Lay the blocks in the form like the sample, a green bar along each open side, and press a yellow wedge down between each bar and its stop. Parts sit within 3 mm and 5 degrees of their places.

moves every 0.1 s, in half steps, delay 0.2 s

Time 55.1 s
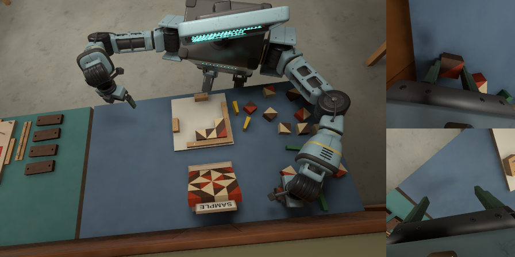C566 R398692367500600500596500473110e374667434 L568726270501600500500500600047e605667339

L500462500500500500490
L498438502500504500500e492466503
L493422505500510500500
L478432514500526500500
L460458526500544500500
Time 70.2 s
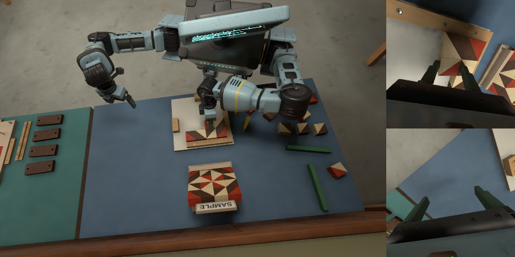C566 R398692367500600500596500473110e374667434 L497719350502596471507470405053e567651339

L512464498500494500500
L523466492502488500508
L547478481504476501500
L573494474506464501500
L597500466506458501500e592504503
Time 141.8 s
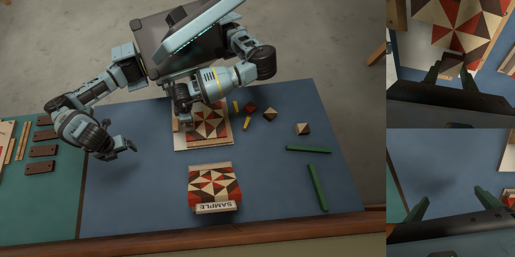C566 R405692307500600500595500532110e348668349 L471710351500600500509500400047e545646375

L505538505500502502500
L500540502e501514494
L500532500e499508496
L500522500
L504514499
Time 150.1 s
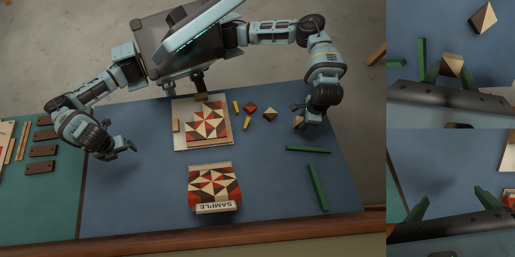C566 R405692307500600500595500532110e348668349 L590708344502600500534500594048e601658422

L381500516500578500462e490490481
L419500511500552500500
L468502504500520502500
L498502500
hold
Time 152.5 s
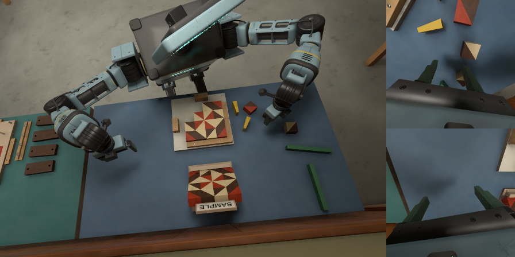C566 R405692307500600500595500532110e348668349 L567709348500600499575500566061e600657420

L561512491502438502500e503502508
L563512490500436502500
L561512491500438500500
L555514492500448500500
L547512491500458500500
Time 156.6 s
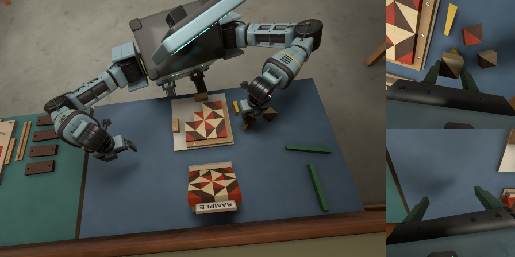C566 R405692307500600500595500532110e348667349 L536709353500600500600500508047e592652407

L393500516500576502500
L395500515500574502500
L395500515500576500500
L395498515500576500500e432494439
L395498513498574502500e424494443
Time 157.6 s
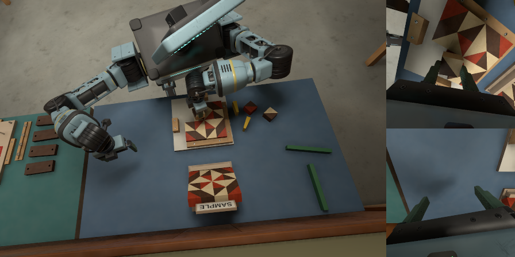C566 R405692307500600500595500532110e348668349 L479708363500600500524500403047e556650377

L467506506500514500500
L486504501
L496504501
hold
hold
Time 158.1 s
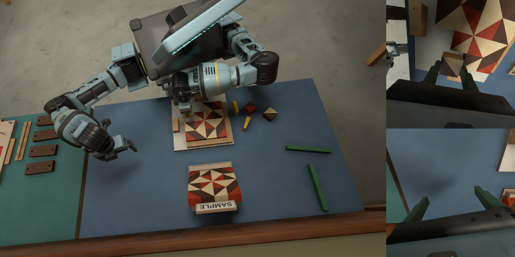C566 R405692307500600500595500532110e348668349 L470709364500600501509501400047e547651373

hold
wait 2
L502514500498502500500
L504530499496504501500
L502538500
L500538500
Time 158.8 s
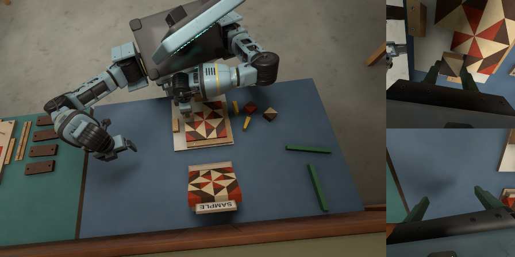C566 R405692307500600500595500532110e348668349 L470713364500600499507499400047e548653373

L500532500
L500522500
L504514501
L506508501
L506504499
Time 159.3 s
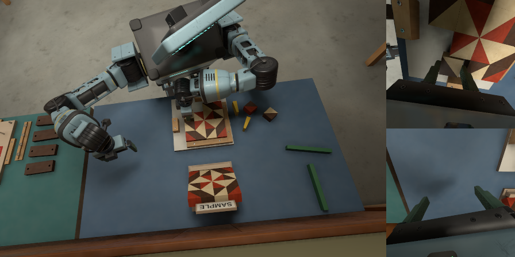C566 R405692307500600500595500532110e348668349 L470720364500600499507499400047e548657372

L506502499500500498510
L506502501500500498506
L502500502498500498500
L500498500486500499500
L498496500473500497500e496466509
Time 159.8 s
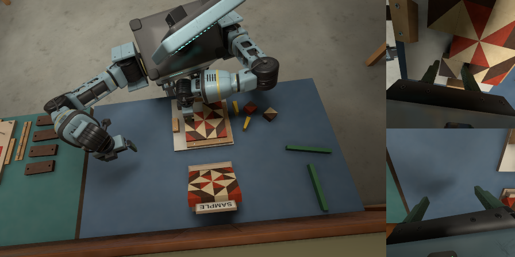C566 R405692307500600500595500532110e348668349 L472721364500600498507498400053e549657372

L500496500467500496500
L499496496467500496500
L502498487477500498500
L502500479488500500500
L502500477
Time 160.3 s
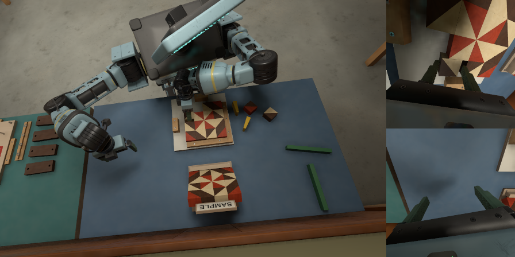C566 R405692307500600500595500532110e348667349 L471720363502596472507472404053e547649374

L503500481
hold
L501500496
hold
hold
L500496500
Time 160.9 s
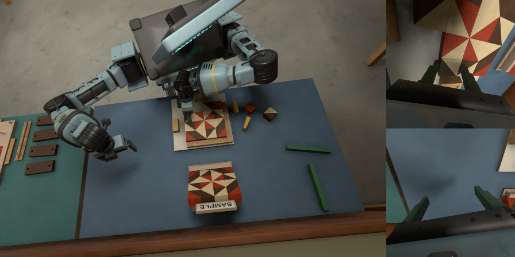C566 R405692307500600500595500532110e348667349 L472720360502596471507471405054e547650374

L501492504
L501484504
L501478504
L505476503500492500500
L514478501502480500508e502478512
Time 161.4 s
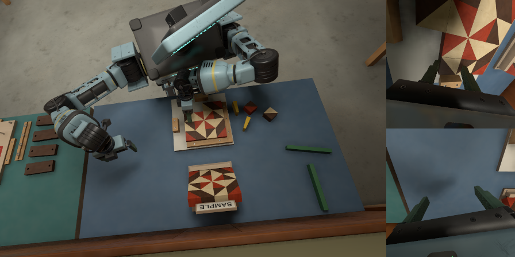C566 R405692307500600500595500532110e348667349 L472717360502596470507470405053e548648375

L531486500504460499500
L547496503506440501500
L562500505507428503500
L570500505507424503500e539488521
L572502507505422503500
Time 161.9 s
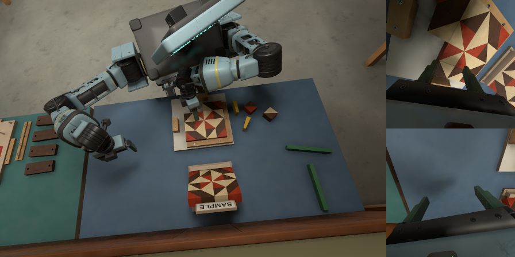C566 R405692307500600500595500532110e348668349 L482714361512597477547474416061e552645378

L572502507505422503500
L570500507505422505500
L570500505505422505500
L570500505503422506500e552498537
L568500506501422506500e550496542
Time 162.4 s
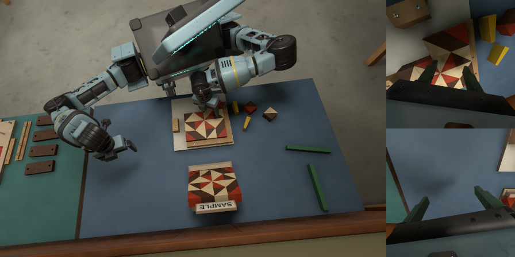C566 R405692307500600500595500532110e348667349 L502714362519598493593480469061e566644385

L566500506501424506500
L568500504501424506500e560526540
L568502504499422504500e561532542
L568502504499422504500e554520549
L566500504499422504500
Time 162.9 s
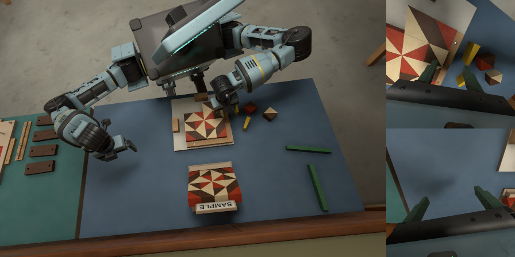C566 R405692307500600500595500532110e348668349 L521714363513599506591486540061e582648396

L565500502497424505500
L565500500496424503500e547524554
L567500500496422503500e544534553
L567502500496422501500e539526556
L569502501496422501500e531516557
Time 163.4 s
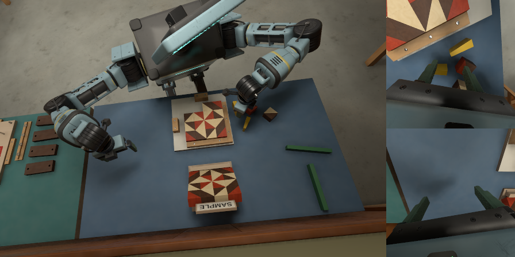C566 R405692307500600500595500532110e348667349 L539714363503600508541491591061e595654411

L569500499494422499500e527512558
L567500500494424499500
L569500499496424499500e523530547
L569500499495424497500e520530543
L563502501497434496500e513516536
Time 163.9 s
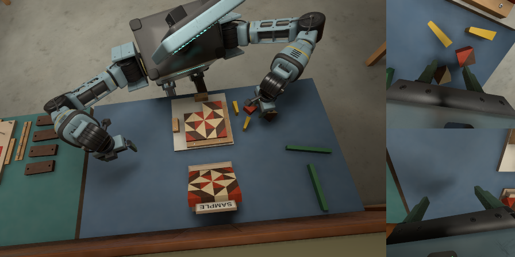C566 R405692307500600500595500532110e348668349 L558714363498600503469497595061e603659426

L553504500497446496500e507506529
L536508499498466498500
L522514500500486498500
L510514500500496500500
L502510500500500500500
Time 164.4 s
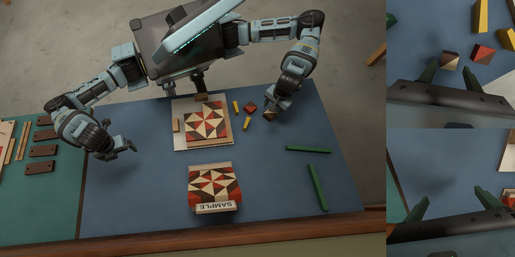C566 R405692307500600500595500532110e348668349 L570716363500600500433500574061e605663433

L500506500
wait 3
L500500500
hold
hold
L500518500
L500534502502500498500
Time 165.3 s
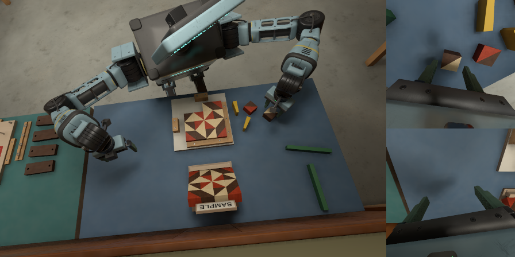C566 R405692307500600500595500532110e348668349 L571717363500600500433500574061e605663433

L500540502
L500536502
L500522500
L502510500500500498460
L502502500500500498460
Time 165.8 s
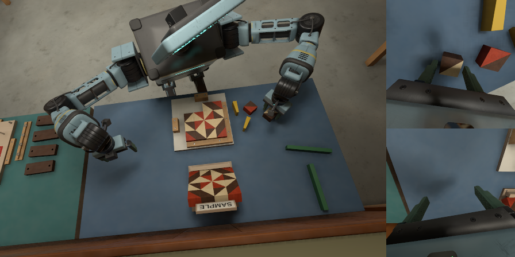C566 R405692307500600500595500532110e348668349 L571726363501600500433500574061e606666432

L500500500500500500460
L500500500500500500490
L500496500500500500490
L500482500500500500490
L500462500
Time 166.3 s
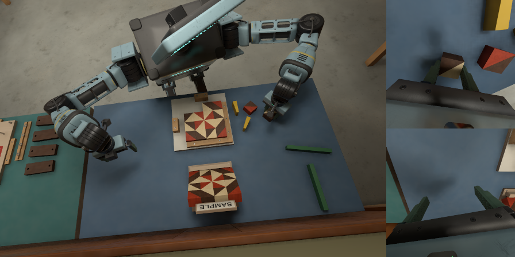C566 R405692307500600500595500532110e348668349 L571726363502600500433501574047e606666432

L498438500500504500500
L496424501500510500500e494472501
L490434500500526500500e494472499
L480458500500544500500e495482493
L468482502500560500500e496490489
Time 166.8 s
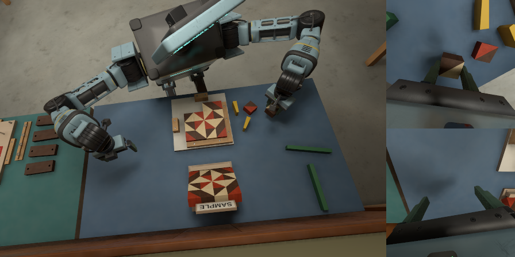C566 R405692307500600500595500532110e348667349 L570711363502600500441501580047e605661433

L460494503500570500500e495492487
L456498504498574500500e495496485
L456500504498576502500e495496485
L454500504500576502500
L454500504500576500500
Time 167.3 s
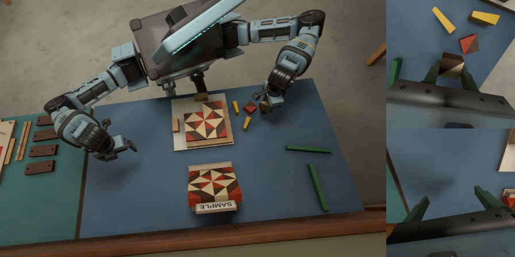C566 R405692307500600500595500532110e348668349 L559708364501600499501501600047e603659429

L454500504498576500500
L454500504498576500500
L454498504500576500500e491494473
L454500504500576500500e489492472
L454500504498576500500e489496474
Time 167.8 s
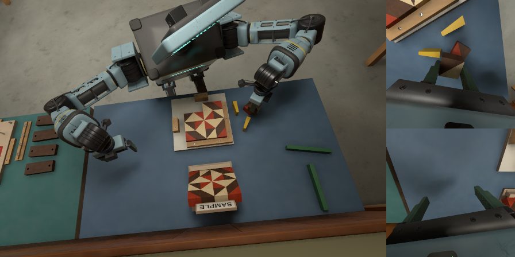C566 R405692307500600500595500532110e348667349 L547708366500600499567500574047e601658422

L454500504498576502500e489498474
L454498504500576502500e486494470
L454498504500576500500
L454500504498576500500
L456500504498576500500
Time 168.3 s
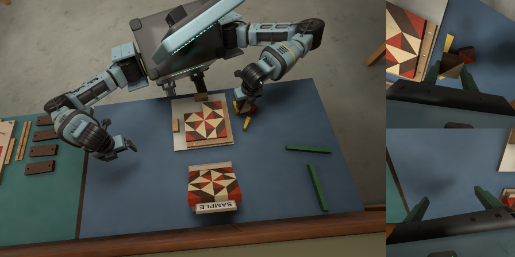C566 R405692307500600500595500532110e348667349 L534708367499600499599501511047e597657414

L456500504500576500500
L454500504500574500500e477496462
L454500504498576500500e475498462
L454498504498576500500e475500462
L454500504500576500500e474504460
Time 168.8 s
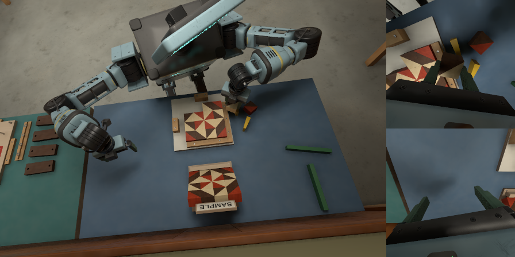C566 R405692307500600500595500532110e348667349 L521708368499600500582501443047e592657404

L456500504500576500500e473502462
L456500504498576500500e471504463
L454498504498576500500e468506461
L454500504498576500500e466506461
L456500502500576500500e464506462
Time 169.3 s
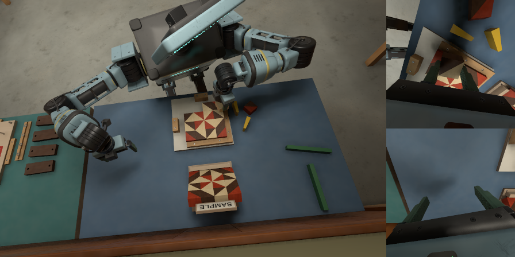C566 R405692307500600500595500532110e348668349 L509708370500600500523500403047e584658393

L456500502500576500500e467508463
L454500504498576502500e465510466
L454500504498576502500e459512465
L454500504498576500500e459512465
L454500504498576500500e459512467
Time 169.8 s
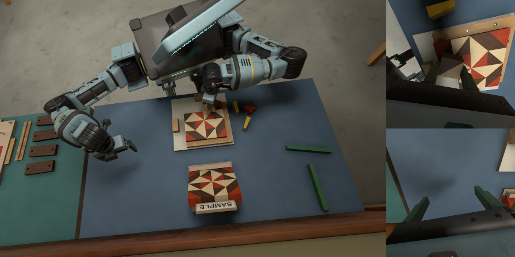C566 R405692307500600500595500532110e348668349 L496708371499600500453500412047e574661383

L454498504498576500500e458510469
L456500504500576500500e456508471
L456500504500576500500
L460500503498566500500
L464502503498552500500
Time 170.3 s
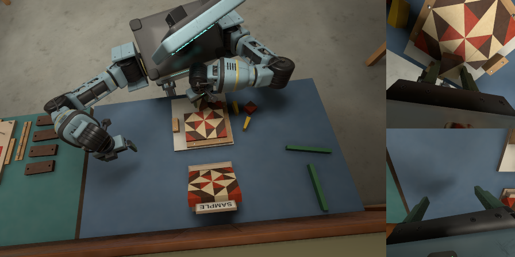C566 R405692307500600500595500532110e348668349 L484708373500600500406500465047e562664375

L476504502500532502500
L486504501500514502500
L494504501500504500500
L498504500
hold
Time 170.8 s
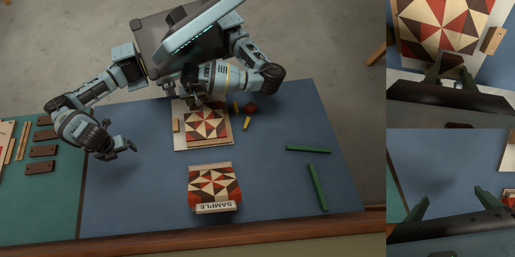C566 R405692307500600500595500532110e348668349 L478709373500600500400500491047e556666372

L500502500500500500500
hold
hold
hold
L502514500500502500500
L502532500
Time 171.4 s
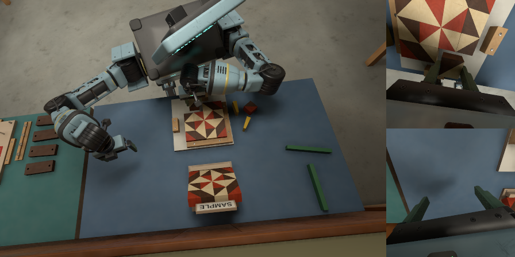C566 R405692307500600500595500532110e348668349 L478710373500600500400500491047e555666372

L502542502500502498500
L500544500e502516498
L500536500
L500526500
L500516498
